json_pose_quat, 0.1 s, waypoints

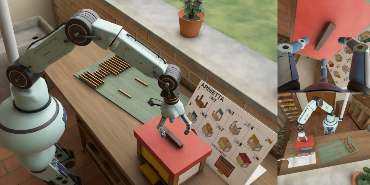R 496 -390 230, 9 -12 -99, 97 23 6, 88, tips 0 -52 147, 45 26 146, -45 26 147. Base. Camera 81 -1082 1131, 27 70 -66, 93 -36 0
{"arm": {"position": [0.496, -0.390, 0.230], "rotation": [0.072, 0.619, 0.782, -0.017], "gripper": 0.088, "thumb": [0.000, -0.052, 0.147], "index": [0.045, 0.026, 0.146], "middle": [-0.045, 0.026, 0.147]}, "base": [0.000, 0.000, 0.000]}

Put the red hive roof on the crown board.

{"arm": {"position": [0.490, -0.386, 0.261], "rotation": [0.195, 0.607, 0.770, -0.018], "thumb": [0.000, -0.053, 0.147], "middle": [-0.045, 0.026, 0.146]}, "base": [0.000, 0.000, -0.001]}
